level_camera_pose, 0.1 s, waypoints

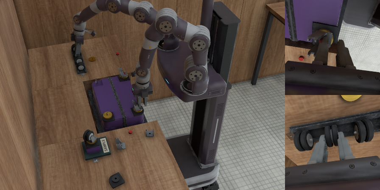R -420 1221 1824, -19 98 -5, 29 0 -96, 27. L -14 1203 1310, -2 100 0, 96 2 29, 22. Base. Camera 1273, -1 66 75, 100 1 0
R395805706481598495529500404027 L496801577498600500596502529022 B500500500

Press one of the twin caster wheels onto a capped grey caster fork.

R395805706482598495529500404000
